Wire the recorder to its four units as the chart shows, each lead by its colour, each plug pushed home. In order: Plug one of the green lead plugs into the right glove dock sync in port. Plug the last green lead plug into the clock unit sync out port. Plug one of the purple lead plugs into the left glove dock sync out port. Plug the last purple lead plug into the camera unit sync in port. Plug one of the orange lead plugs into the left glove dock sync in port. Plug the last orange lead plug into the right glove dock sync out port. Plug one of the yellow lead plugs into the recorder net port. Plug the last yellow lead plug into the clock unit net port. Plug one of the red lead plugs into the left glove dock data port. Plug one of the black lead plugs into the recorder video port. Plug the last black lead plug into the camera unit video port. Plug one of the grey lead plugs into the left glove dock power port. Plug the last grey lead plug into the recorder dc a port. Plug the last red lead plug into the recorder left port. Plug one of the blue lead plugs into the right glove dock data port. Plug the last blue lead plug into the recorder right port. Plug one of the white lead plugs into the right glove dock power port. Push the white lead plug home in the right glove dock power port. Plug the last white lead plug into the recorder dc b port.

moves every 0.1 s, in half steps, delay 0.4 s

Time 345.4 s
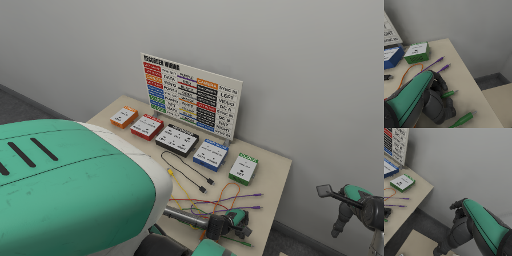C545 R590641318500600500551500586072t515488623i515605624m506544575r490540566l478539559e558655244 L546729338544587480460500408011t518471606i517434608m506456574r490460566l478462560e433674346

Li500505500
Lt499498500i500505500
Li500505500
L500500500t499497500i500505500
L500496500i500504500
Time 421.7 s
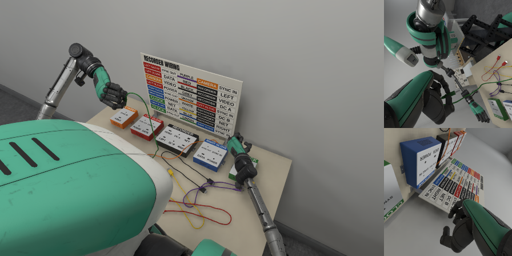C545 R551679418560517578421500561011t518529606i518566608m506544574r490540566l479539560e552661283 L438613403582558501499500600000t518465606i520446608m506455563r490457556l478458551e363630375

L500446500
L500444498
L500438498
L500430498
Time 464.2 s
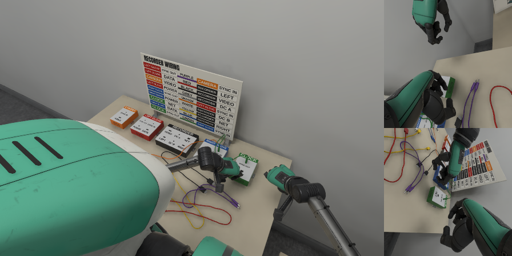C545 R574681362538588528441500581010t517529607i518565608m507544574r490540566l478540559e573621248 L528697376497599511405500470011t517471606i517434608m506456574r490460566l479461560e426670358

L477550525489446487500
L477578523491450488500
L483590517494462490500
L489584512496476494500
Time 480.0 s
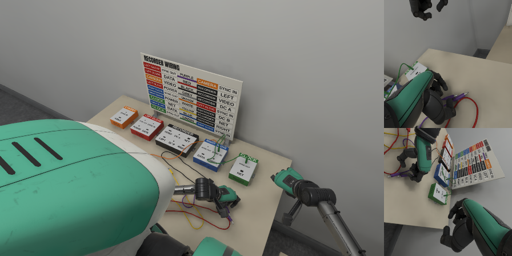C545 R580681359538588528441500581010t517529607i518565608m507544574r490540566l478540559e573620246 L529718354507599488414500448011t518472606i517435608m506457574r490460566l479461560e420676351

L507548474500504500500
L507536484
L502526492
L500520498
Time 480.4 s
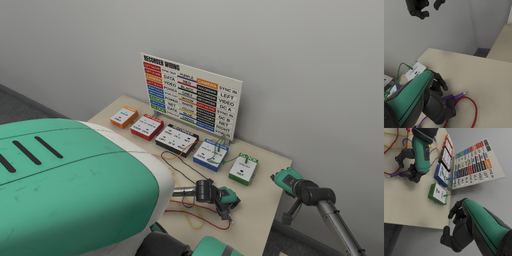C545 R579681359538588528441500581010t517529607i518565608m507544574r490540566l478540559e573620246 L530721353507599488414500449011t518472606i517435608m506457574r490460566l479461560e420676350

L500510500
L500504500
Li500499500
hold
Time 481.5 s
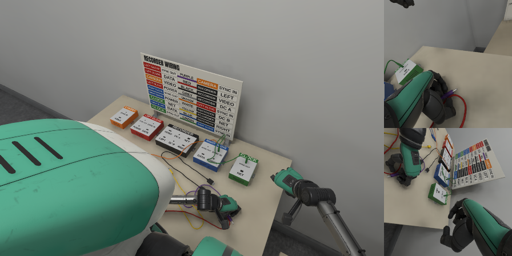C545 R579681359538588528441500581010t517529607i518565608m507544574r490540566l478540559e573620246 L531729350507599488413500450007t518469606i518437607m506457574r490460566l479461560e421678347

Lt500497501i500504501
Lt500497500i500499500
L498498500t500496500
L498494500t500499499i500502499
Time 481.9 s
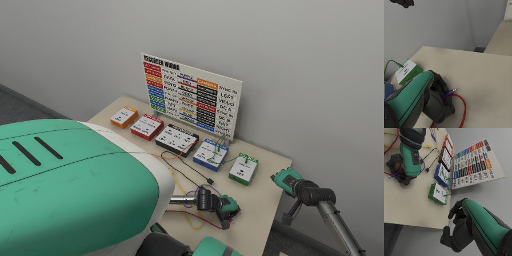C545 R579681359538588528441500581010t517529607i518565608m507544574r490540566l478540559e573620246 L531729350507599488413500450002t518467606i518441607m506457574r490460566l479461560e421678347

L500486502t501497498i501506498m500500498r500499498l500500498
L502480502t501495497i502509497m500500497r500500497l501500497
L500476500m500500497
L500476498t501494497m500500497r500500497l501499497
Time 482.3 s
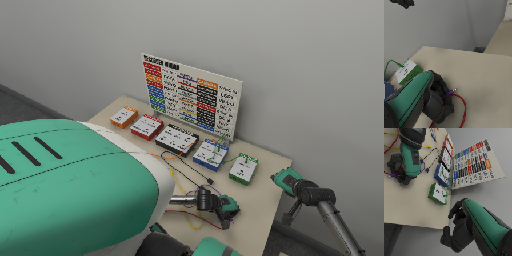C545 R579681359538588528441500581010t517529607i518565608m507544574r490540566l478540559e573620246 L531729350506599488413500450000t517464607i518441608m506457574r490460566l479461560e421678347

L500476500i500506497m500500497r500500497e499494512
L500478500m500500497l500500498
L498486500m500500497r500500497l500500498
hold
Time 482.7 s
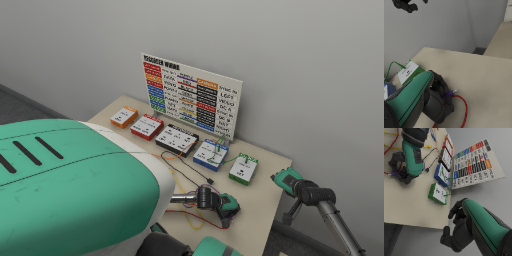C545 R579681359538588528441500581010t517529607i518565608m507544574r490540566l478540559e573620246 L531725350507599488413500450000t518464606i520445607m507457571r490460563l479461557e421678348

L500498500m500500497r500499497l500499498
hold
L500492500502502500500t500492496i501508496m500500497l500499498
L500458500510512504500t501490495i502510495m500499498r499499498
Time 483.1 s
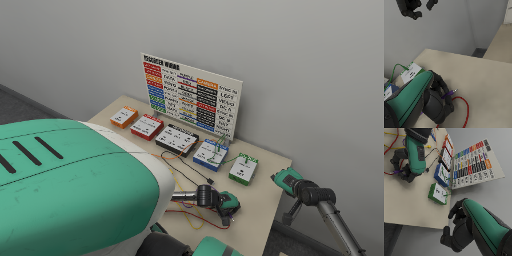C545 R579681359538588528441500581010t517529607i518565608m507544574r490540566l478540559e573620246 L531721350507599488413500450000t518464606i519445607m507457568r491460560l479460554e421677349

L498420502520522511500l500499499
L496396502529530515500t501490495i502510494m500499499r499499499
L494388500535534516500m500499499r500498499
L492386502539538514500
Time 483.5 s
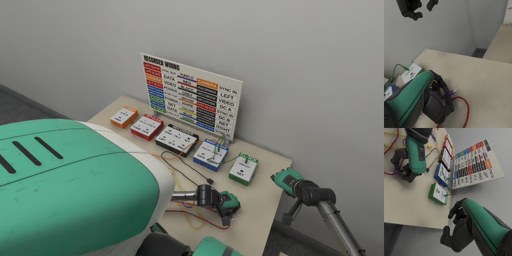C545 R579681359538588528441500581010t517529607i518565608m507544574r490540566l478540559e573620246 L531721350506599489413500450000t518464606i519445607m507457565r491459558l479459552e421677350

L490386504543540514500
L490388504546542510500e526446553
L490388504546544508500
L488392503546542504500
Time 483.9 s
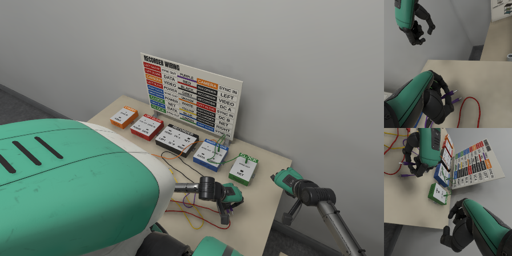C545 R579681359538588528441500581010t517529607i518565608m507544574r490540566l478540559e573620246 L529699351497599511404501471000t517464606i519445608m507455563r490457556l478458551e427669359

L490392504548542500500
L490392502548540496500
L490390504548536492500
L492392502551532488500
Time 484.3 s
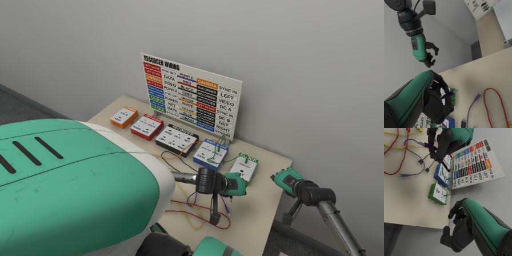C545 R579681359538588528441500581010t517529607i518565608m507544574r490540566l478540559e573620246 L528679353499592538400500496000t517464605i519445608m507455563r490457556l478458551e431661367

L494392502551528486500
L494394500551524482500
L496394500551522480500
L496398500551520478500e485446529
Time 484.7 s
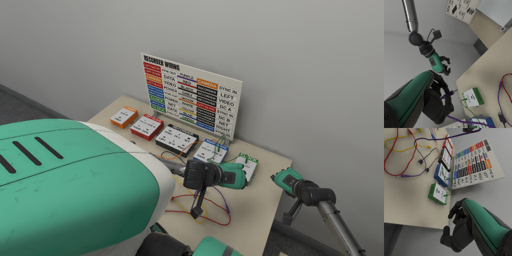C545 R579681359538588528441500581010t517529607i518565608m507544574r490540566l478540559e573620246 L526657355517574565403500525000t517464605i519445608m507455563r490457556l478458551e432651375

L496402500545518478500
L498414500529512485500
L500426500
L500436498
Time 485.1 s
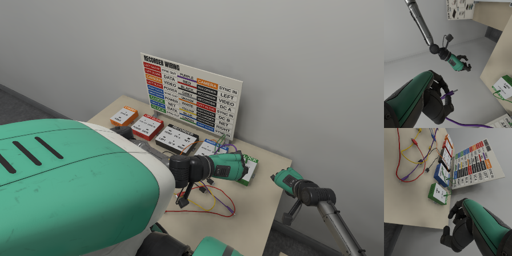C545 R579681359538588528441500581010t517529607i518565608m507544574r490540566l478540559e573620246 L526634356538543582409500542000t517464605i519445608m507455563r490457556l478458551e430640381

L500440498
L500442498t502490496i502511493
L500444500
L498446500
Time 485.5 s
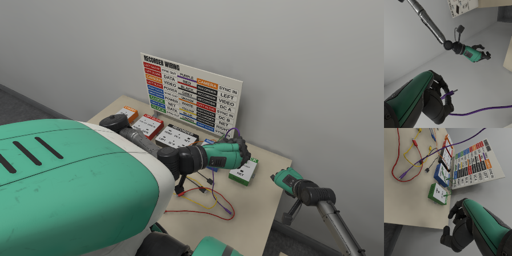C545 R579681359538588528441500581010t517529607i518565608m507544574r490540566l478540559e573620246 L526613356549520585413500550000t517464605i519445608m507455563r490457556l478458551e430630385

L498446500
L500444498
L500440498e514456499
L500434498e504434502
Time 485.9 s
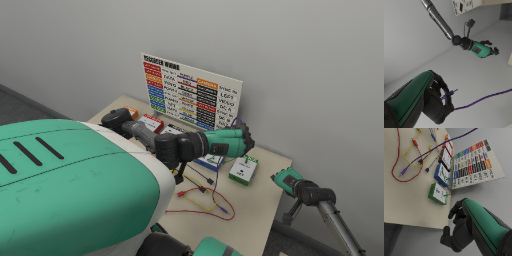C545 R579681359538588528441500581010t517529607i518565608m507544574r490540566l478540559e573620246 L526603356549521585413500550000t518464606i519445608m507455563r490457556l478458551e434625385

L500424500e498422502
L498412500e490404498
Re500498498 L498404498e480392493
L498406498e487408487
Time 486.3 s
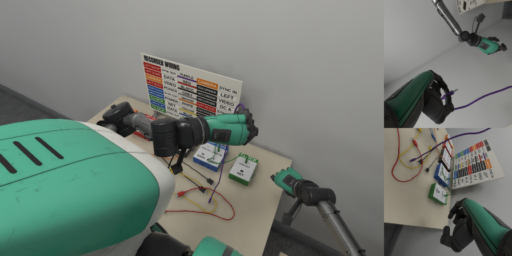C545 R579681359538588528441500581010t517529607i518565608m507544574r490540566l478540559e573620246 L526590356548521585413500550000t518464606i519445608m507455563r490457556l478458551e437614385

L498418498e487426485
L500438498e487444487
L500458500e488460489
L500478500t500491496i502511492
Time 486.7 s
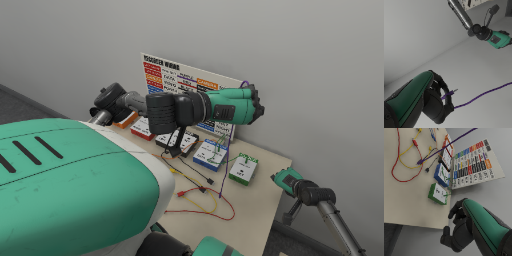C545 R579681359538588528441500581010t517529607i518565608m507544574r490540566l478540559e573620246 L526574356548521585413500549000t518464606i519445608m507455563r490457556l478458551e435599384

hold
hold
hold
hold
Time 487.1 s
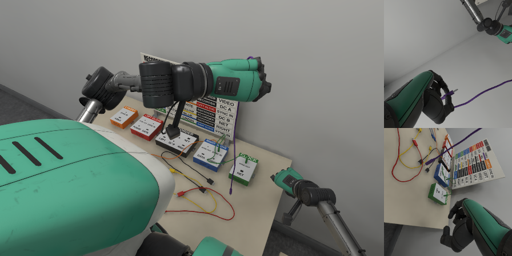C545 R579681359538588528441500581010t517529607i518565608m507544574r490540566l478540559e573620246 L526561355548521585413500549000t518464606i519445608m507455563r490457556l478458551e433586381

hold
hold
hold
hold
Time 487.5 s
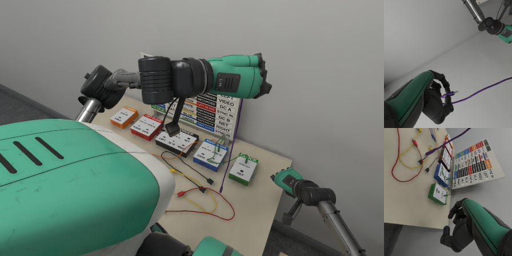C545 R579681359538588528441500581010t517529607i518565608m507544574r490540566l478540559e573620246 L526560355548521585413500549000t516463606i522446608m507455563r490457556l478458551e433586381

hold
Lt503491496
hold
hold
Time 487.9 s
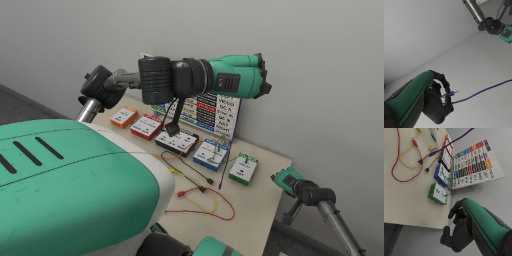C545 R579681359538588528441500581010t517529607i518565608m507544574r490540566l478540559e573620246 L526560355548521585413500549000t516463606i522446608m507455563r490457556l478458551e433586381

hold
hold
hold
hold
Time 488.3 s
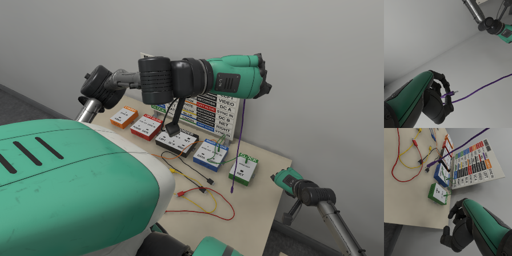C545 R579681359538588528441500581010t517529607i518565608m507544574r490540566l478540559e573620246 L526560355548521585413500549000t517464606i522446608m507455563r490457556l478458551e433586381

hold
hold
hold
hold
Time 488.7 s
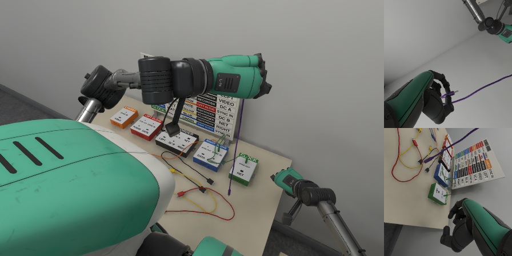C545 R579681359538588528441500581010t517529607i518565608m507544574r490540566l478540559e573620246 L526560355548521585413500549000t517464606i522446608m507455563r490457556l478458551e433586381

hold
B500503500
B500508500
B500516500
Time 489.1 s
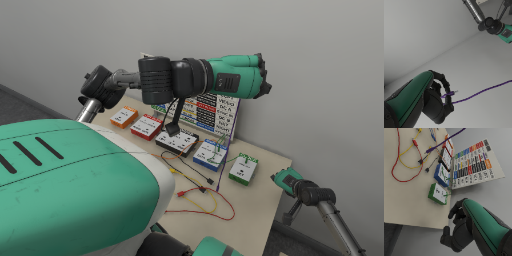C545 R579681359538588528441500581010t517529607i518565608m507544574r490540566l478540559e573620246 L526560355548521585413500549000t517464606i522446608m507455563r490457556l478458551e433586381

B500525500
Lt503491496i499511492 B500533500
B500540500
B500546500
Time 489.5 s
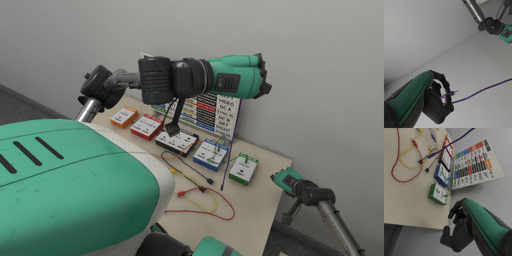C545 R578681359538588528441500581010t517529607i518565608m507544574r490540566l478540559e570620247 L526560356548521585413499549000t517464606i522446608m507455563r490457556l478458551e430586383

B500552500
B500557501
B500562501
L494498504 B501565500
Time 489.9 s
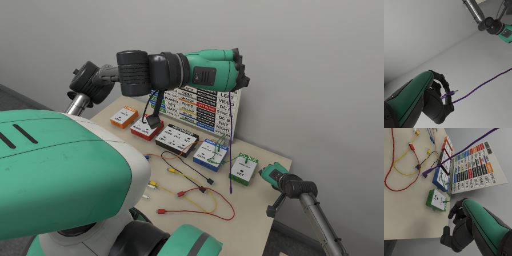C545 R565681367538588528441500581010t517529607i518565608m507544574r490540566l478540559e557620255 L512560363548521585413500549000t518464606i521446608m507455563r490457556l478458551e416586390

B501567500
B500568500
B500568500
B500567500
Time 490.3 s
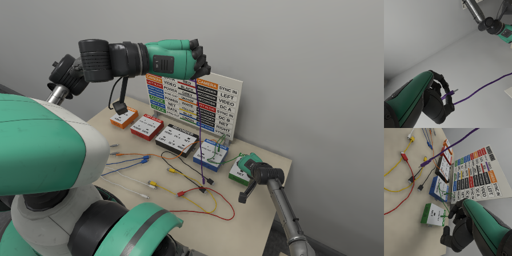C545 R545681378538588528441500581010t517529607i518565608m507544574r490540566l478540559e535620267 L492560375548521585413500549000t519464606i521446608m507455563r490457556l478458551e395586403

B500566500
B500563500
B500559500
B500554501
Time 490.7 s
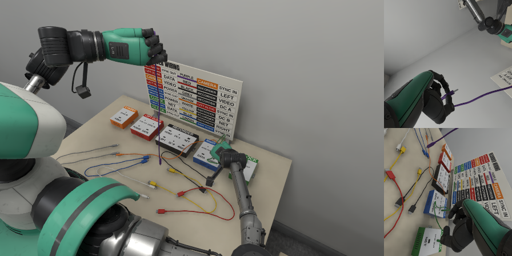C545 R520681392538588528441500581010t517529607i518565608m507544574r490540566l478540559e511620281 L467560389548521585413500549000t519464606i521446608m507455563r490457556l478458551e371586416

B500548501
B501542500
B500535500
B500527500
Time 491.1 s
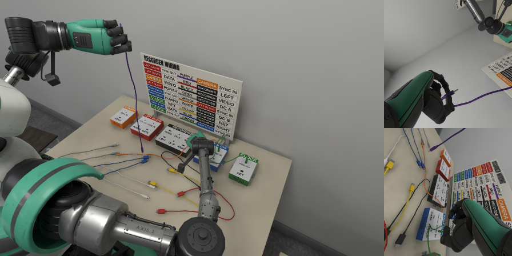C545 R501680404538588528441500581010t517529607i518565608m507544574r490540566l478540559e495620290 L447560400548521585413500549000t519464606i521446608m507455563r490457556l478458551e354586426

B500519500
B500511500
hold
hold
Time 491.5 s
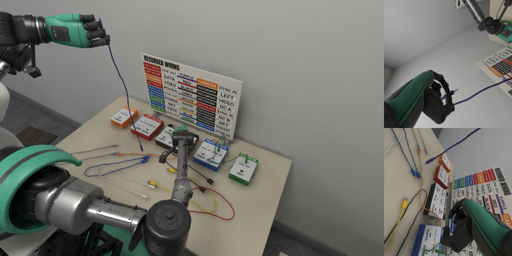C545 R485680412538588528441500581010t517529607i518565608m507544574r490540566l478540559e479620299 L432560409548521585413500549000t519464606i521446608m507455563r490457556l478458551e339586434

hold
hold
hold
hold
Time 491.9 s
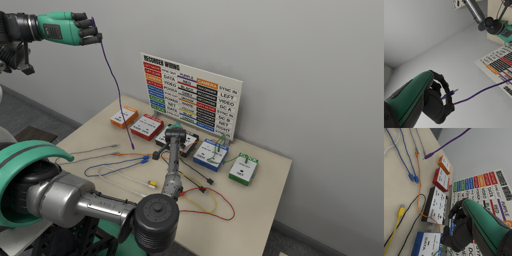C545 R480680415538588528441500581010t517529607i518565608m507544574r490540566l478540559e475620302 L427560412548521585413500549000t519464606i521446608m507455563r490457556l478458551e334586437

hold
hold
hold
hold
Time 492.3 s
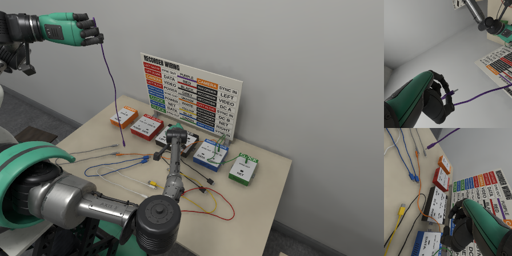C545 R481681415538588528441500581010t517529607i518565608m507544574r490540566l478540559e475620302 L428560412548521585413500549000t519464606i521446608m507455563r490457556l478458551e334586437

hold
hold
hold
L478504509496510502500
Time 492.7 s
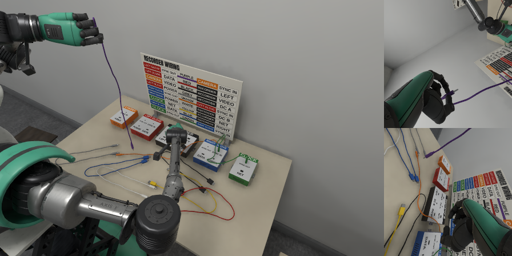C545 R481681415538588528441500581010t517529607i518565608m507544574r490540566l478540559e475620302 L428560411548521585413500549000t519464606i521446608m507455563r490457556l478458551e334586437

L453508520490520506500
L437510529488524507500
L437508529488524507500
L439510527490524510500
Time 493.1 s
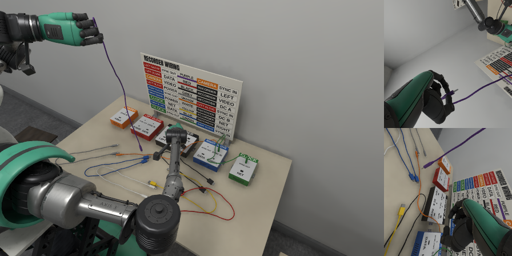C545 R481681415538588528441500581010t517529607i518565608m507544574r490540566l478540559e475620302 L428560412548521585413500549000t519464606i521446608m507455563r490457556l478458551e334586437

L439510525490524510500
L427510531489524512500
L410510540489524512500
L394510547489524512500
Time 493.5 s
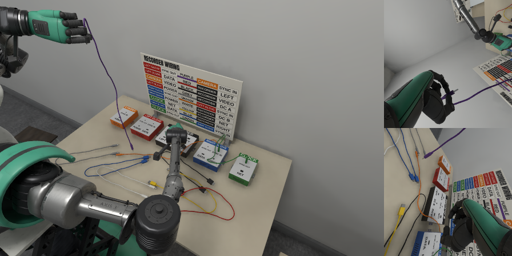C545 R481681415538588528441500581010t517529607i518565608m507544574r490540566l478540559e475620302 L416562417560530574422501563000t519464606i521446608m507455563r490457556l478458551e321596444

L388510547491524512500
L404510540491524512500
L427510531491524514500
L441512525491524514500
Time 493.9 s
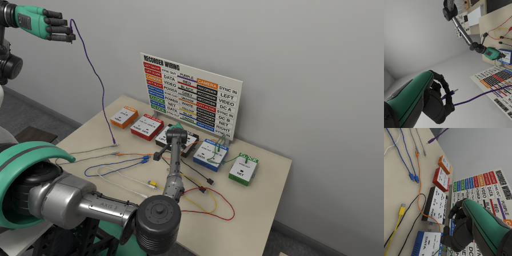C545 R481681415538588528441500581010t517529607i518565608m507544574r490540566l478540559e475620302 L401565423570539561434500575000t519464606i521446608m507455563r490457556l478458551e306606447

L445516526493524514500
L443536526493524514500
L443558526493524514500
L457572520495518512500
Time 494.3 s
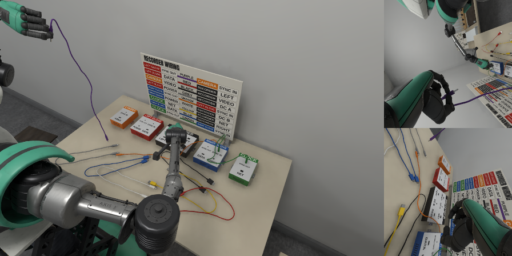C545 R481680415538588528441500581010t517529607i518565608m507544574r490540566l478540559e475620302 L383567430575547546448500585000t519464606i521446608m507455563r490457556l478458551e297613446

L473574513498510508500
L490574504
L498574500e465550476
L500572500e465548474
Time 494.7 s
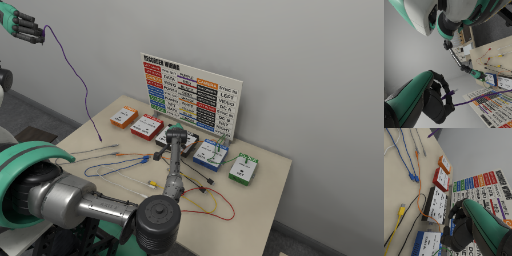C545 R481681415538588528441500581010t517529607i518565608m507544574r490540566l478540559e475620302 L373574434577554533461500592000t519464606i521446608m507455563r490457556l478458551e293619445

L500572500500502502500e469548473
L500572500
L504574504
L521586523
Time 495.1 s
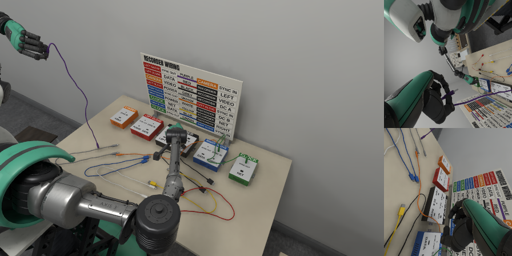C545 R481681415538588528441500581010t517529607i518565608m507544574r490540566l478540559e475620302 L370591436577557529465500594000t519464606i521446608m507455563r490457556l478458551e284633440

L542598542500498500500
L558600557500494498500
L563598563500492496500
L567592567502488496500
